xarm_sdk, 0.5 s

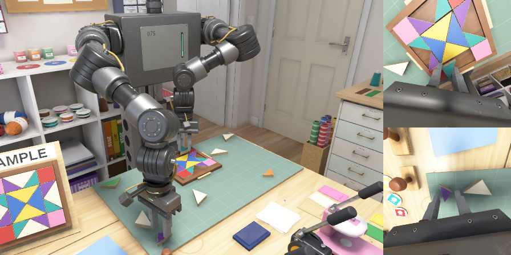R 649 -338 48, 0 0 -100, -97 -24 0, 37. L 336 -52 55, 0 0 -100, -66 -75 0, 26. Base. Camera 1165 -604 604, -74 52 -42, 58 82 0
right.set_servo_cartesian([648.6, -338.0, 48.4, -179.9, 0.2, -76.3])
right.set_gripper_position(287)
left.set_servo_cartesian([335.7, -52.3, 55.2, -179.9, 0.0, -41.0])
left.set_gripper_position(200)
base.move(0.0, 0.0, 0.0)

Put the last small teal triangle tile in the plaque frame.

right.set_servo_cartesian([649.3, -336.9, 37.6, -180.0, 0.2, -76.3])
left.set_servo_cartesian([335.3, -51.6, 48.8, -179.9, 0.1, -41.0])
left.set_gripper_position(155)
